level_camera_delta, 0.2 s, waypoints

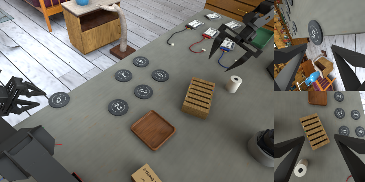R 301 403 512, -49 83 -25, -69 -20 70, 66. L -314 533 436, 62 59 51, -58 79 -20, 54. Camera 562, 4 74 67, 100 -5 0

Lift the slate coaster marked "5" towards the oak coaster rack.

R500500500500500500500 L509521506501501500501
